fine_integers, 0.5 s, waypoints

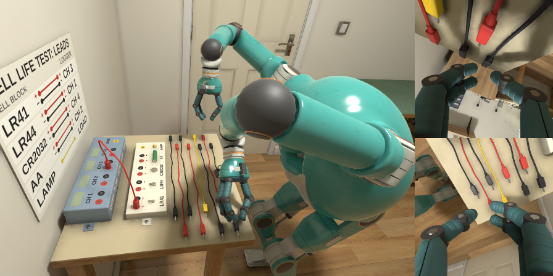R 393 -199 121, 0 13 -99, 91 -42 -6, 18, tips 0 -18 145, 12 17 146, -12 16 146. L 371 187 36, 3 75 -66, -92 -24 -32, 18, tips 0 18 145, 12 -17 147, -12 -17 146. Base. Camera 553 550 526, -18 -82 -55, -98 16 8
39323,-19923,12131,-25512,-16273,-1082,1764,0,-1813,14527,1151,1698,14634,-1151,1623,14619,37119,18716,3592,-19631,13031,5492,1799,0,1811,14540,1151,-1707,14661,-1152,-1689,14637,0,0,0

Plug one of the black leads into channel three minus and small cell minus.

39317,-19933,12130,-25511,-16272,-1080,1782,0,-1768,14516,1152,1687,14639,-1151,1624,14608,37117,19155,1656,-19588,13099,5430,1742,0,1771,14557,1152,-1732,14687,-1151,-1647,14631,-2,-8,0
